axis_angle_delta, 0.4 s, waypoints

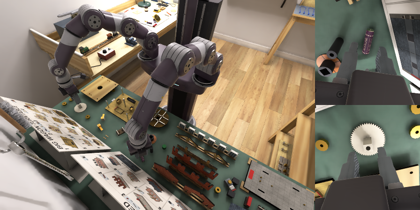R 514 -367 837, 1 0 -100, -10 -99 0, 33. L 538 128 810, -1 0 -100, 84 -54 -1, 32. Base. Camera 731 349 1508, -52 -36 -77, -58 82 1

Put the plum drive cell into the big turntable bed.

right position: 0.0 0.0 0.0
left position: 0.2 0.3 -3.4; rotation: -0.24 -0.95 0.18 0.1
base: 0.0 0.0 0.0
